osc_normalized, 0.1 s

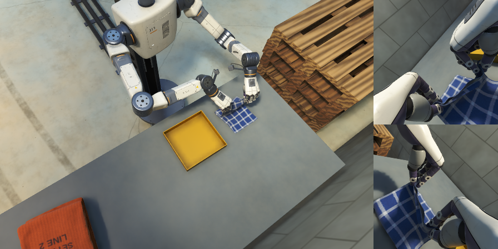R 605 38 899, 17 6 -98, 94 30 18, 0, tips 15 38 125, 26 48 125, 9 51 127, -10 43 56, -22 41 51. L 652 153 913, 15 -10 -98, -80 58 -18, 0, tips 14 -39 125, 19 -52 126, 4 -51 126, -13 -47 121, -28 -49 109. Base. Camera 878 -531 2006, -28 29 -91, 68 73 2

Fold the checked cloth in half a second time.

[0.029, 0.001, -0.024, -0.006, 0.015, 0.012, 1.00, 0.000, 0.000, 0.000, 0.000, 0.000, 0.000, 0.000, 0.000, 0.000, 0.000, 0.000, 0.000, 0.000, 0.000, 0.000, 0.031, -0.003, -0.024, 0.003, 0.007, -0.003, 1.00, 0.000, 0.000, 0.000, 0.000, 0.000, 0.000, 0.000, 0.000, 0.000, 0.000, 0.000, 0.000, 0.000, 0.000, 0.000, 0.000, 0.000, 0.000]
